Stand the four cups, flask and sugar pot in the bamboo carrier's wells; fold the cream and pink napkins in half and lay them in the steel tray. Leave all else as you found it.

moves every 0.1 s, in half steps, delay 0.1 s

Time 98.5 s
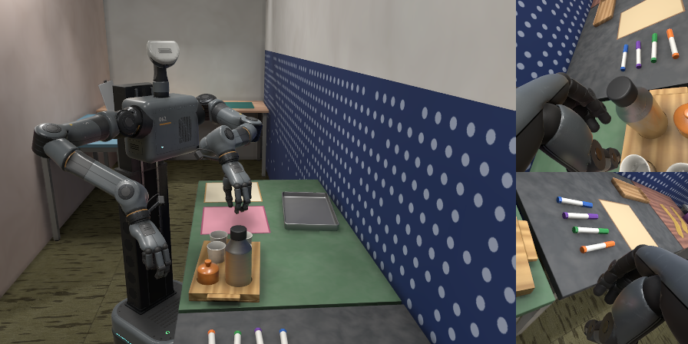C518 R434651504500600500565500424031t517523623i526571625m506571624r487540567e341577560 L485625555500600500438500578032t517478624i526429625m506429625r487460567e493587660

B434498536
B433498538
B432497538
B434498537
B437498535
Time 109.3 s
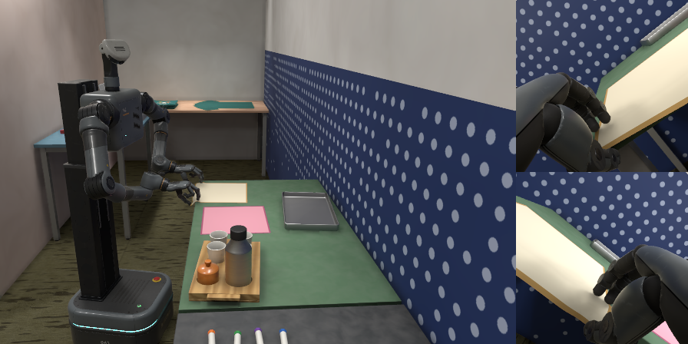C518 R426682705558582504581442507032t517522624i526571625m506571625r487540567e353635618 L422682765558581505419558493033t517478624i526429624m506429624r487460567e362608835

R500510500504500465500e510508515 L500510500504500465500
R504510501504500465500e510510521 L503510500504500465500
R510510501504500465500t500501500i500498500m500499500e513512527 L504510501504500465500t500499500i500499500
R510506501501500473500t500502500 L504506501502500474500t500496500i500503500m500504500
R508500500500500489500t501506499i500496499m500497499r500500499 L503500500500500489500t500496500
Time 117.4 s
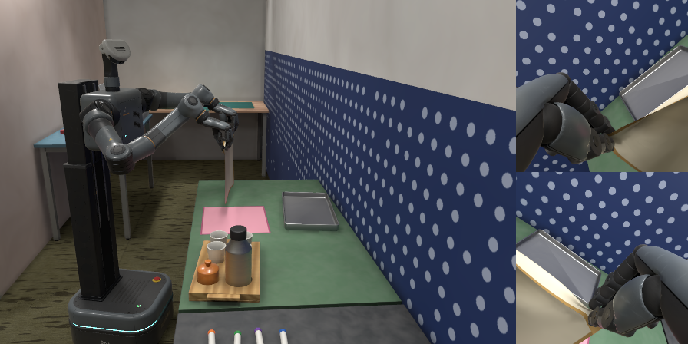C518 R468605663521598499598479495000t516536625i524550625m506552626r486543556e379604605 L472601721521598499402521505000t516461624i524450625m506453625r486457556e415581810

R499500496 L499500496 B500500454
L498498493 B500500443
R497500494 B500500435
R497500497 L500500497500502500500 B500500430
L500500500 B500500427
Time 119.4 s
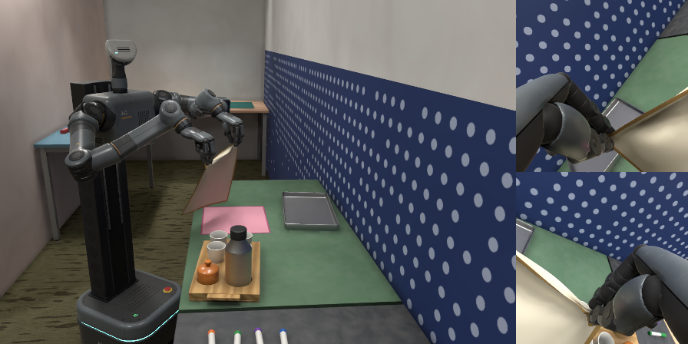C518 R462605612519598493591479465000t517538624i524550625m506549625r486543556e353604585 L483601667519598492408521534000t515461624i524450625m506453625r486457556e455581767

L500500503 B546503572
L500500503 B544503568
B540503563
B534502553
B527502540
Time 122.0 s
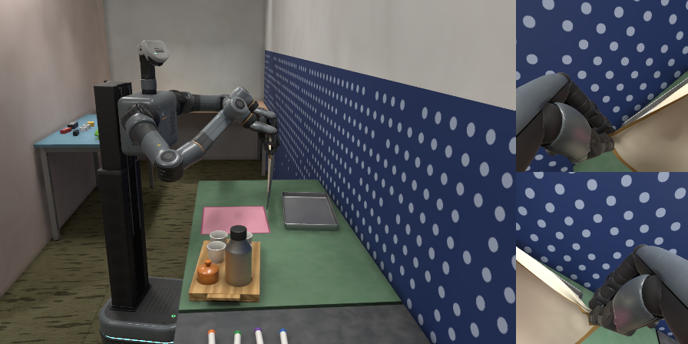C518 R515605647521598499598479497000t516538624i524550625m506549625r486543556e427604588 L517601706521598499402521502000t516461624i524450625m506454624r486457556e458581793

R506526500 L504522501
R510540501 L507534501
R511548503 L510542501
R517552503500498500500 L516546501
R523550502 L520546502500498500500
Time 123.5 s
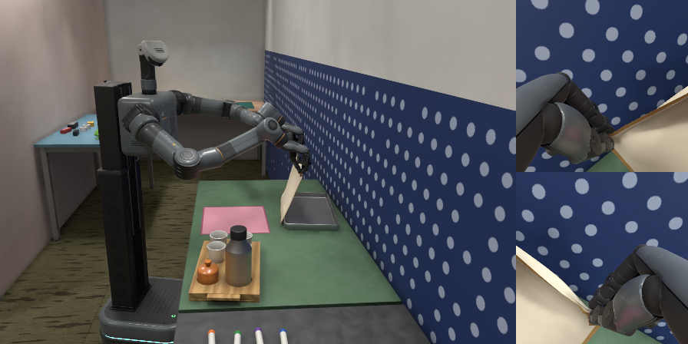C518 R549624647521598500598479498000t516538624i524550625m506549625r486543556e439606601 L550618706520598500402520502000t516461624i524450625m506454624r486457556e464587783

R557514499500500494500 L558516500500500494500
R548524499500500489500 L547524501501500490500
R540534499500500486500 L540534499500500486500
R537540499500500483500e500514517 L535542498498500482500e500522486
R538548498500500480500e499518518 L537550499500500480500
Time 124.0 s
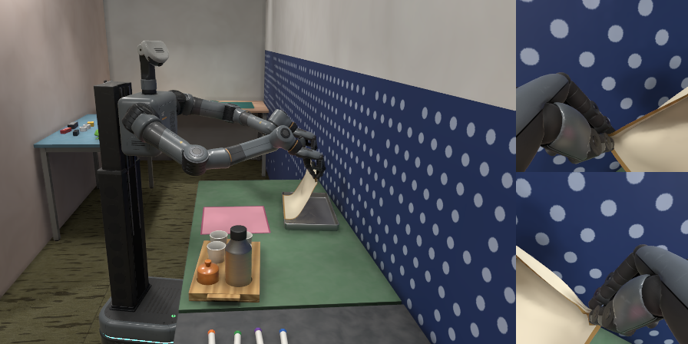C518 R563630647528596499596472498000t516538624i524550625m506549625r486543556e446605610 L565625706528596500404528502000t516461624i524450625m506454624r486457556e467590775

R542552499500500477500 L541552498500500480500
R542556499500500477500 L544556501498500479500
R542556499501500479500 L544554501500500477500t502487496
R541554498501500479500 L541554501498500479500
R540550499500502480500 L537550499500500480500
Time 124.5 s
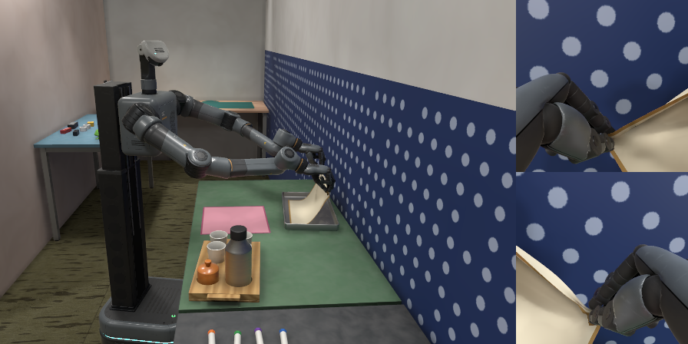C518 R576644647545589499589455498000t516538624i524550625m506549625r486543556e446611619 L577639706545589500411545502000t516461624i524450625m506454624r486457556e466599768

R531544499500502483500 L528544499500500483500
R521538501500500486500 L523538500498500487500
R503538503 L506536500498500493500
R487540504 L487534499
R474534498500500503500e481526476 L466534501500500503500e490512521
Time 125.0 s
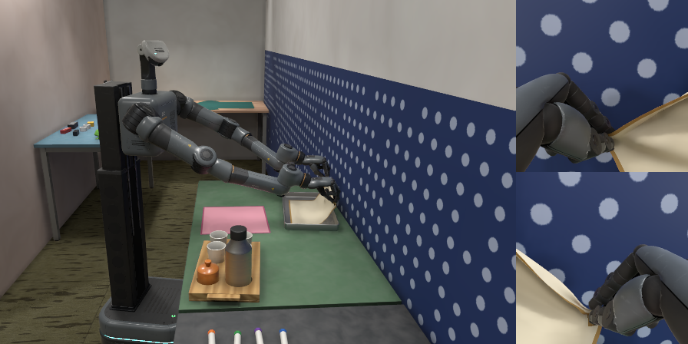C518 R582655647555583499583445498000t516538624i524550625m506549625r486543556e449613635 L583650705555584499416555502000t516461624i524450625m506454624r486457556e465607759

R463530498500500506500e471534452 L449536501502500507500e487510537
R450538500500500511500e465536450 L439540503500500508500e482514541
R445540500499500513500e464532454 L434548503499500513500
R443540501499498513500e465528455 L434550503500500514500
R446540501500500514500e467522460 L435548501502500513500
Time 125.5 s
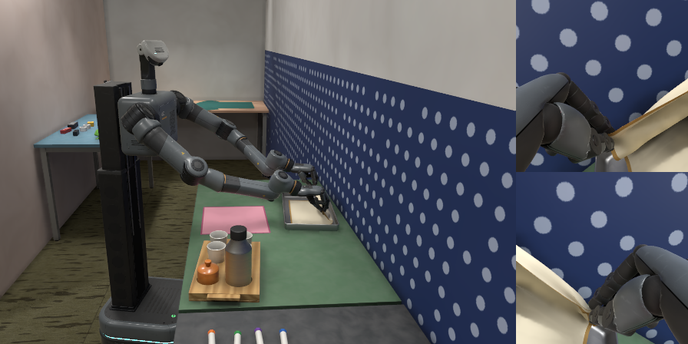C518 R570666647548588499588452498000t516538624i524550625m506549625r486543556e442621626 L567662706548588499412548502000t516461624i524450625m506454624r486457556e461611768

R452534501500500511500 L442544500500500511500
R458528501500500508500 L452538501499500510500
R469520501500500508500 L465528502500500508500
R477514500 L475520500500500506500
R486508500500500503500 L486512500
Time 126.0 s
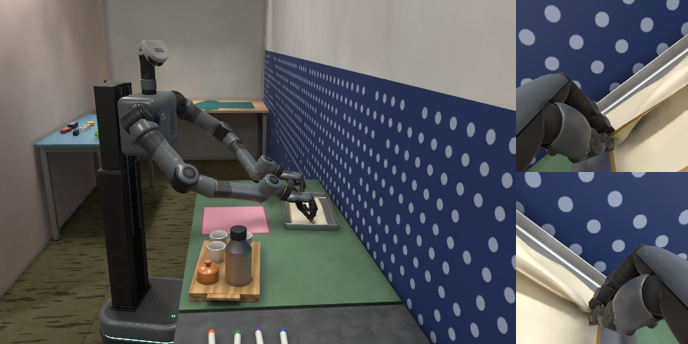C518 R558673647540592499592460498000t516538624i524550625m506549625r486543556e434626617 L554672706540592499408540502000t516461624i524450625m506454624r486457556e456615774

L494506500
R500500500
hold
hold
R490500499 L494500500
R479500499 L486500500
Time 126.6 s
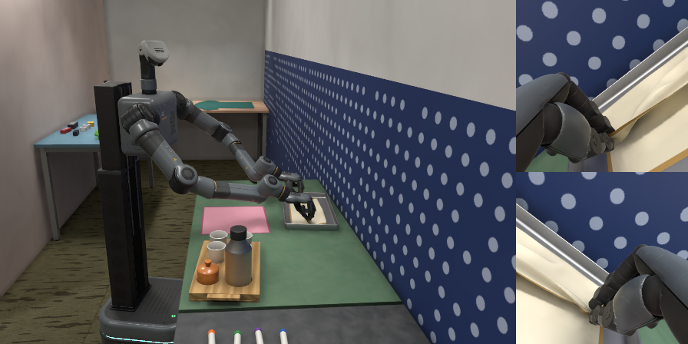C518 R557674647539592499592461498000t516538624i524550625m506549625r486543556e433627617 L553674706539592499408539502000t516461624i524450625m506454624r486457556e455616774

R469500498 L479502502
R466500498 L476502502
R467502499 L477502503
R473502499 L483502503
R480502500 L487502502
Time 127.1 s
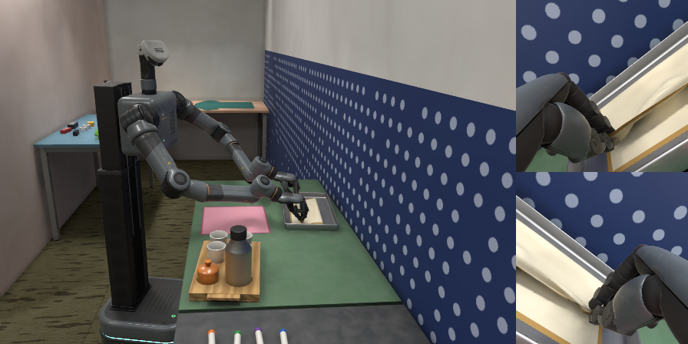C518 R548675647540592499592460498000t516538624i524550625m506549625r486543556e426629612 L547674707540592499408540502000t516461624i524450625m506454624r486457556e453617777

R489502497 L492502500
R496500499
hold
hold
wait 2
R496498499 L499498501
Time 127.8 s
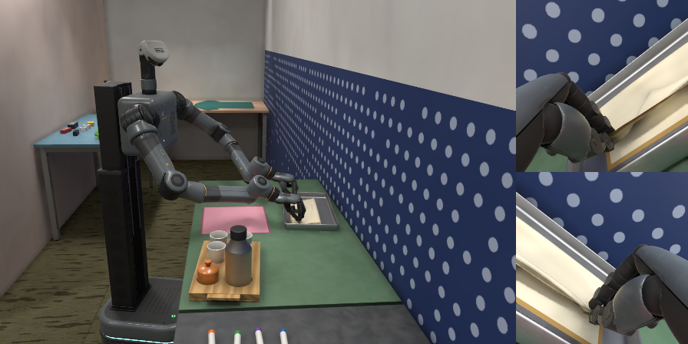C518 R546675647539592499592461498000t516538624i524550625m506549625r486543556e424630610 L546675707539592499408539502000t516461624i524450625m506454624r486457556e452618778

R491498497 L497500503t502488496i499508497
R490500496t501507497i500499499m500502498r500499502e496496487 L496500504t502494497i500501499m500497499r500501502
R493500496t501494499i501511501m500513500r500499505e497494489 Lt501507499i501488501m500484500r500501505
Rt500485500i502516500m500519500r500500507e499498496 L499498504t501515500i501484500m500477501r500503507
R499500499t500483500i502517500m500518501r500500507 Lt501517500i502479499m500480501r500500506
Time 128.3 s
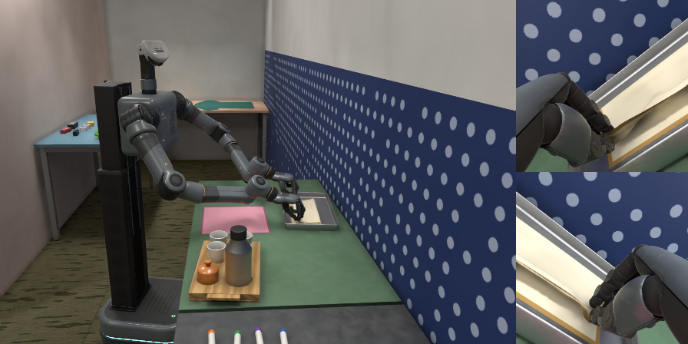C518 R545675646540592499592460498003t517537623i524556625m506557624r487541560e423630609 L545674707540592499408540502002t517464623i524445626m506444624r487458560e452618779

R499498499t500489500i501512499r500499505 L500498503t500511500i501486499r500501505
R500496497m500504500r500498503 L500496503i501493500r500501504
R500496497r500499502 L500496503i500499500
R500494497 L499496501
R496484499 L496484501e503488508
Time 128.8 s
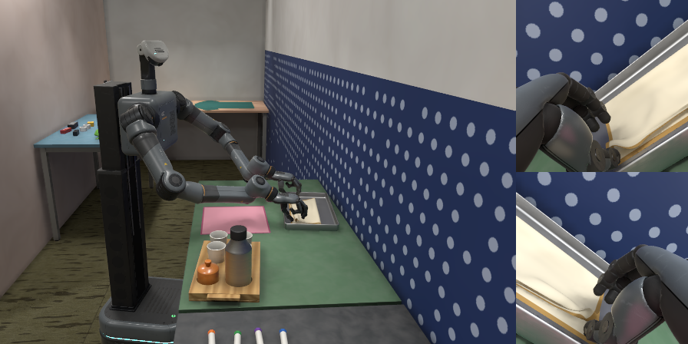C518 R544674645539592499592461498032t517522623i526571624m506571624r487540567e423630608 L545674708540592499408540502032t517478623i526429625m506429625r487460567e451617780

R489470500 L489470500e505482515
R477450500 L477450500
R466436501 L466438501
R453434499 L456436499501500501500
R445446497500500503500 L449446498
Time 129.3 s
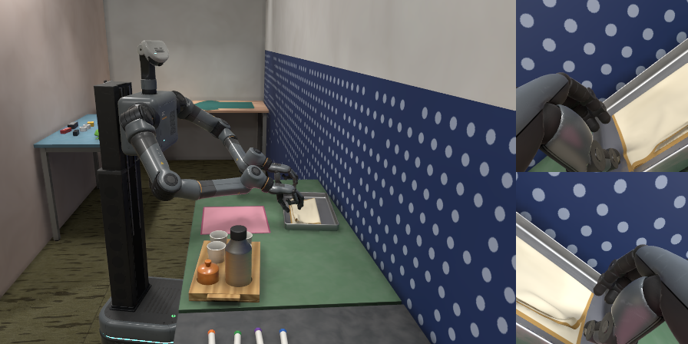C518 R539662645540592499592460498032t517522623i526571624m506571624r487540567e420628602 L539662708540592499408540502032t517478623i526429625m506429625r487460567e451613785

R440468490500504506500 L447466485500504506500
R436492480502508510500e461492465 L447490471503510511500e502490507
R424508469503512514500e451492464 L441510457503514517500e507496496
R414516462503514517500e441494466 L432518443503516520500e508504486
R409518462502516518500e439492469 L425520436505518521500e510508479
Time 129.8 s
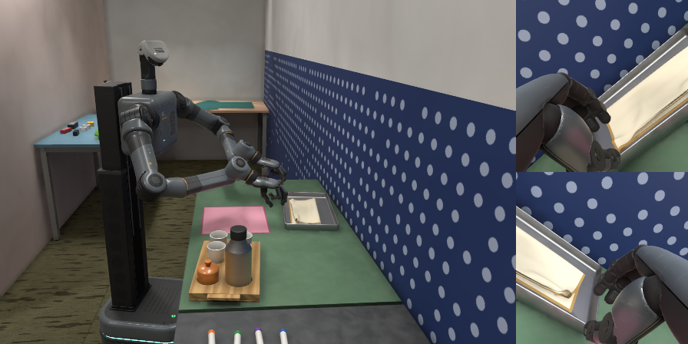C518 R520658640532595498594468491032t517522623i526571624m506571624r487540567e409626592 L524658701530595498405530510032t517478623i526429625m506429625r487460567e450611789

R407518461503516520500e437488470 L422522436505520521500e509508476
R407520461503516520500e434486470 L424522438503520523500e509510473
R407520461502516518500e433482472 L425522439503518523500e511512469
R407520461503516517500e433478474 L431520445503516520500e511512469
R407520461505516518500 L440518450503516517500
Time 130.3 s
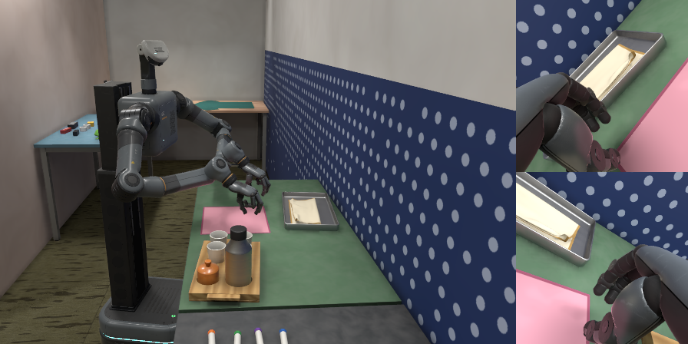C518 R494663630516599498596484477032t517522623i526571624m506571624r487540567e391622584 L502664684511599498404511527032t517478623i526429625m506429625r487460567e453614782

R413518463502514518500 L454512461503512514500
R427514469502512516500 L470508474502508510500
R446512476502510513500 L486504489
R464508482500508508500
R481504493 L500500500
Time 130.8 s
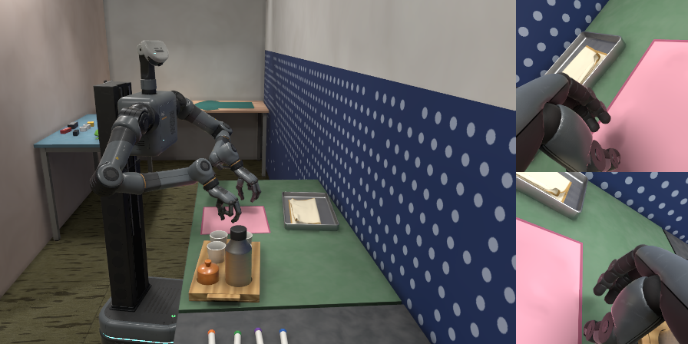C518 R474667622502600499594498466032t517522623i526571624m506571624r487540567e375615580 L493667677501600500406501535032t517478623i526429625m506429625r487460567e454616776

R494502497
hold
hold
hold
B500500505
B500500513
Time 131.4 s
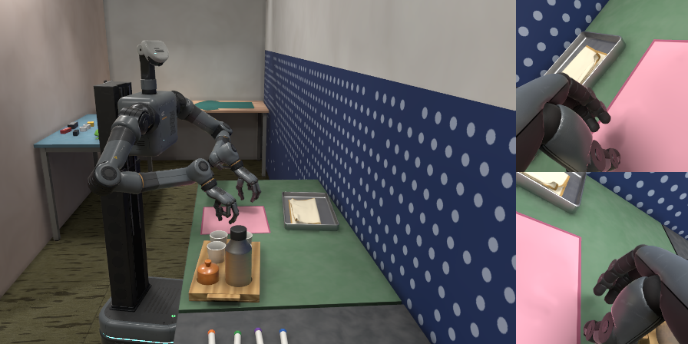C518 R472667621501600499594498465032t517522623i526571624m506571624r487540567e373615579 L493667677501600500406501535032t517478623i526429625m506429625r487460567e454616776

B500500524
R500500503 L500500503 B500500534
R501500504 B500500542
L500500503 B500500550
B500500556
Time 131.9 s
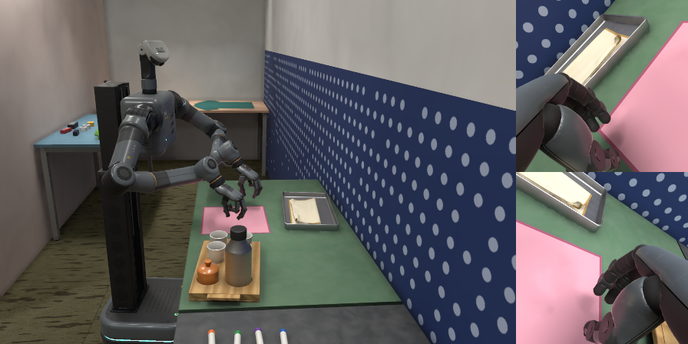C518 R480667634502600500597498476032t517522623i526571624m506571624r487540567e385615580 L494667691501600500403501524032t517478623i526429625m506429625r487460567e446616784

B500500563
L500500503 B500500568
B500500574
B500500578
R500500503 B500500581
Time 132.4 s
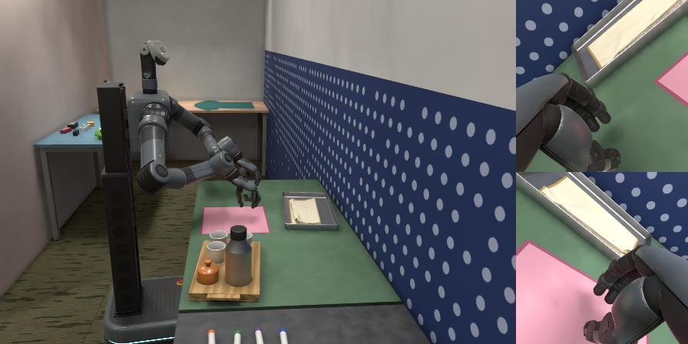C518 R493667663502600500600498501032t517522623i526571624m506571624r487540567e413615587 L492667722501600500400501499032t517478623i526429625m506429625r487460567e424616799

B500500581
B500500582
B500500581
B500500579
B500500576
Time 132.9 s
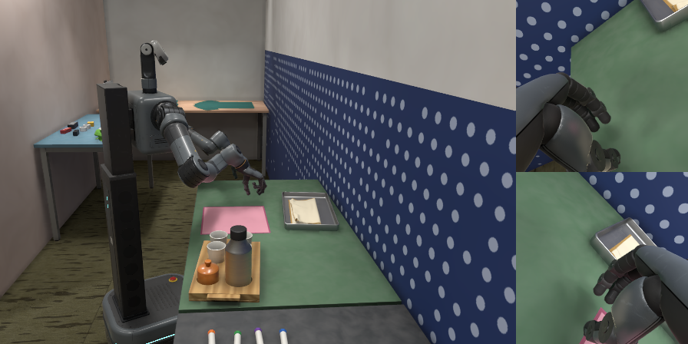C518 R498667702501600500595498531032t517522623i526571624m506571624r487540567e445615604 L479667757501600500405501469032t517478623i526429625m506429625r487460567e391616810

B500500571
B500500566
B500500559
R500498497 B500500552
L501500499 B500500545
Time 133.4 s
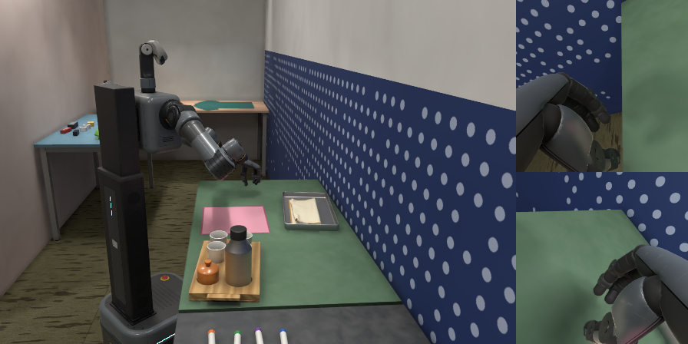C518 R493667733501600501584498554032t517522623i526571624m506571624r487540567e467615626 L461667782501600501416501446032t517478623i526429625m506429625r487460567e361616811

B500500536
B500500527
R501500499 L501500499 B500500517
R503500497 L503500497 B500500509
B495500502
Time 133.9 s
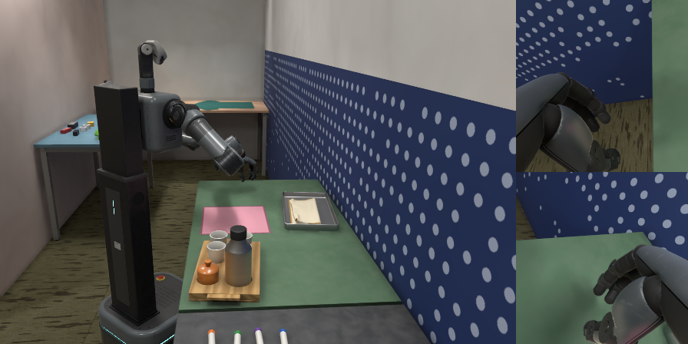C518 R489667746501600501578498563032t517522623i526571624m506571624r487540567e475615639 L452667792501600501422501437032t517478623i526429625m506429625r487460567e347616809

B485500499
L497498497 B472500499
R494496494 B460500499
B451500499
B444500499
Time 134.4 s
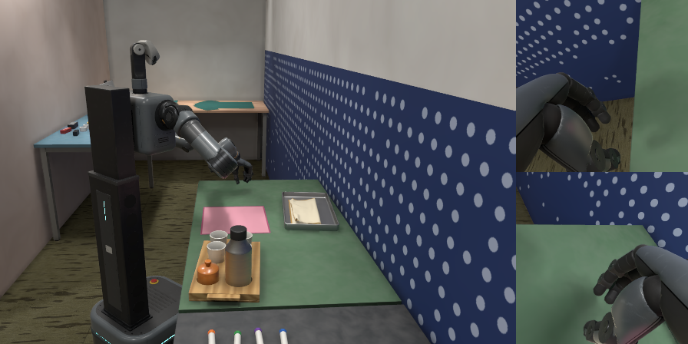C518 R481667735501600501578499563032t517522623i526571624m506571624r487540567e469615630 L444667780501600501422501437032t517478623i526429625m506429625r487460567e340616800

B439500500
B437500500
B439500500
B444500500
B452500500
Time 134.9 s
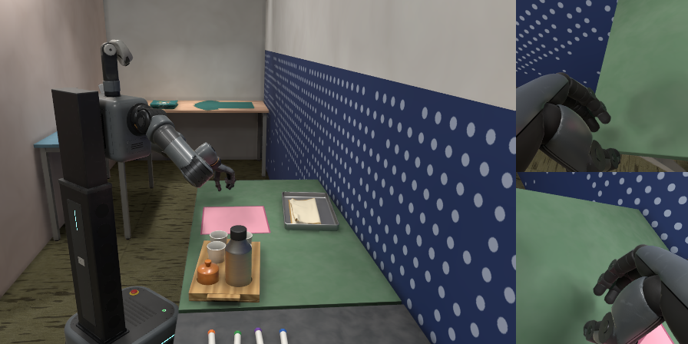C518 R461667708501600501578498563032t517522623i526571624m506571624r487540567e449615604 L424667754501600501422502437032t517478623i526429625m506429625r487460567e321616774

B462500500
B474500500
B486500500
B496500496
B501500486
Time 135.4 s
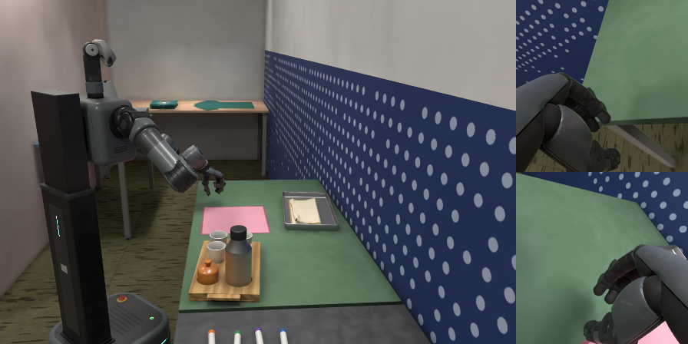C518 R451667695502600501578498562032t517522623i526571624m506571624r487540567e437615589 L414667741501600501422502437032t517478623i526429625m506429625r487460567e310616759

B501500470
R500500497 B500500456
L500496494 B500500444
R500498494 B500500436
L501500499 B500500430
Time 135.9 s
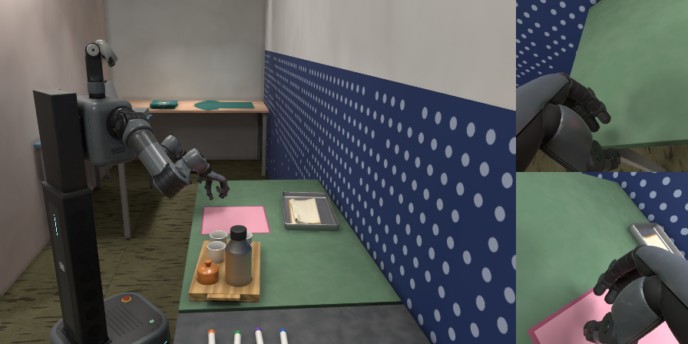C518 R457667678502600501586498551032t517522623i526571624m506571624r487540567e430615577 L427667729501600501414502449032t517478623i526429625m506429625r487460567e323616762

B500500427
R500500500 B500500425
B500500427
R499500499 B500500432
L500500500 B500500440
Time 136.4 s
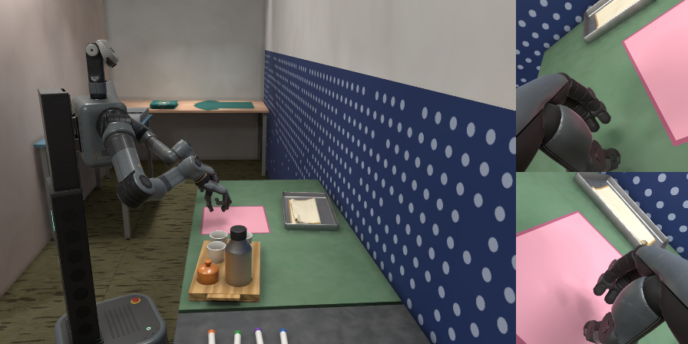C518 R461667644502600500597498525032t517522623i526571624m506571624r487540567e407614554 L446667701501600500403501474032t517478623i526429625m506429625r487460567e354616760

B500500450
B500500462
B500500476
R500500503 L500500503 B500500490
L499500504
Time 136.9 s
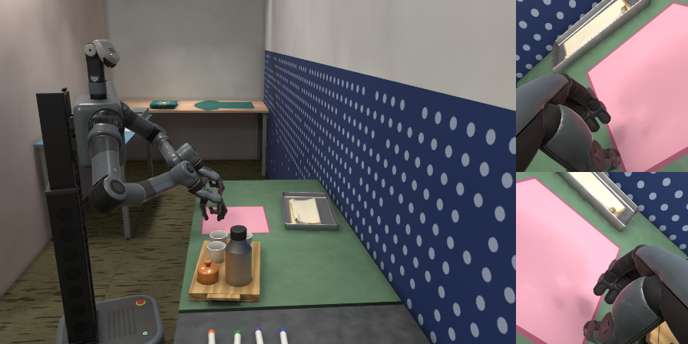C518 R459667625502600500599498511032t517522623i526571624m506571624r487540567e389614543 L452667683501600500401501489032t517478623i526429625m506429625r487460567e373616755

hold
hold
R500500500
hold
hold
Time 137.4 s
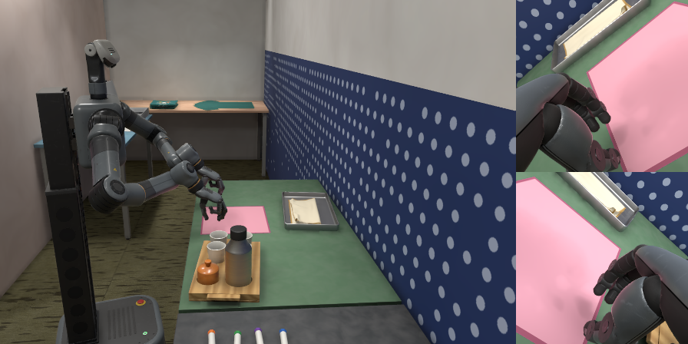C518 R459667626502600500599498511032t517522623i526571624m506571624r487540567e389615543 L452667684501600500401501489032t517478623i526429625m506429625r487460567e373616755

L500502500
R499512499 L500512500
R496528496500502500500 L501526499500502500500
R493542496500504500500 L503540497500504500500
R494548497 L501546499
R496542499 L501532499500502500500
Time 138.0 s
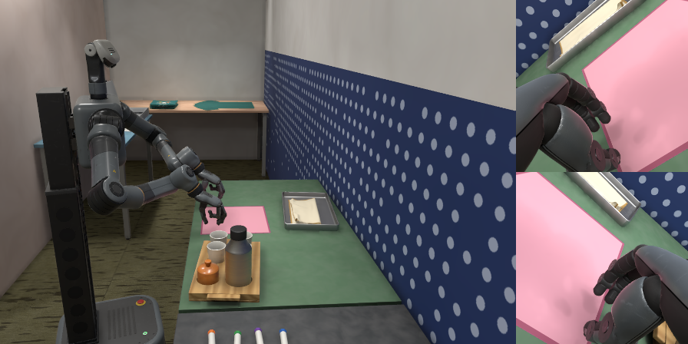C518 R458673625501600500600499509032t517522623i526571624m506571624r487540567e387617544 L452672684501600500400501491032t517478623i526429625m506429625r487460567e372618754

R499528499500502500500 L501510499
R499516499 L500498500
R500508500
R500506500 L499502501
L500506500
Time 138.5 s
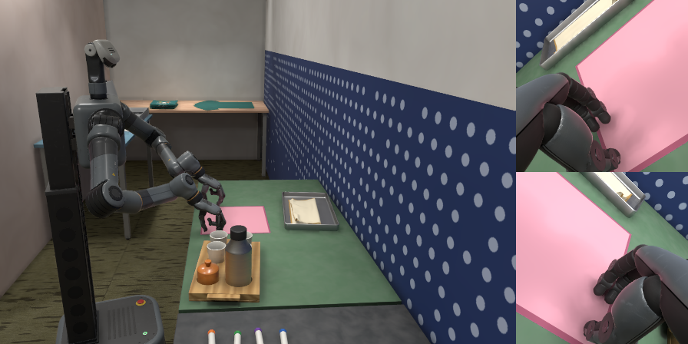C518 R458679625502600500600498508032t517522623i526571624m506571624r487540567e386619546 L453676684501600500400501491032t517478623i526429625m506429625r487460567e372619753

L501506501
R499504499 L503506500
Rt501501500
hold
hold
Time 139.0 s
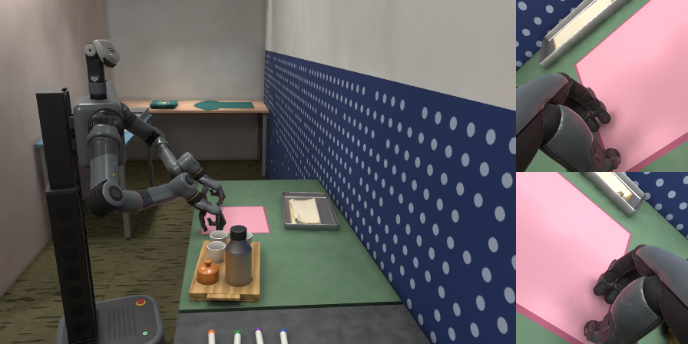C518 R457679625501600500600499508032t517522623i526571624m506571624r487540567e386619546 L453678684501600500400501491032t517478623i526429625m506429625r487460567e372620753

Rt501500501 L500500500
L500502500
L500504500
L500504500
L500504500
L501506499
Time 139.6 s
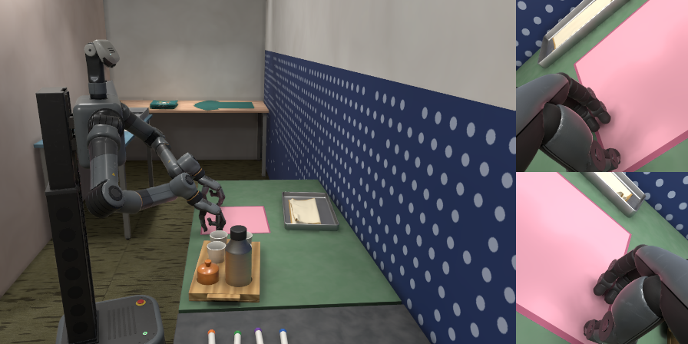C518 R457679625501600500600499508032t517523624i526571624m506571624r487540567e386619545 L453678684501600500400501491032t517478623i526429625m506429625r487460567e372620753

hold
hold
Rt501500500
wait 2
R500504500 L501502501
hold
Rt501499499 L500504500
L500506500
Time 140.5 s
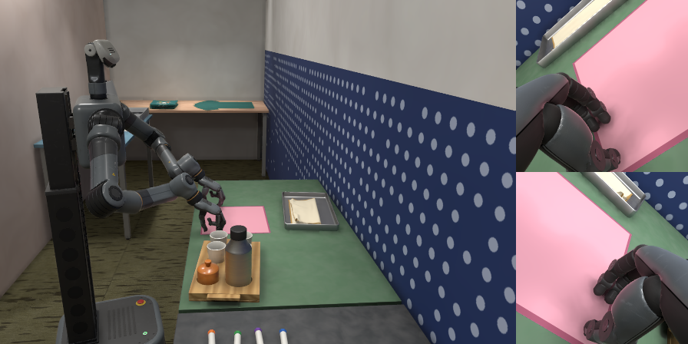C518 R457679625501600500600499508032t517523624i526571624m506571624r487540567e386619546 L453679684501600500400501491032t517478623i526429625m506429625r487460567e372620753

L500506500
L500504500
R500504500t500501500m500499500 L500506500
Rt500505500i500498500m500497499r500500498
Rt501509499i500496500m500495499r500500497
Rt501509499r500500497
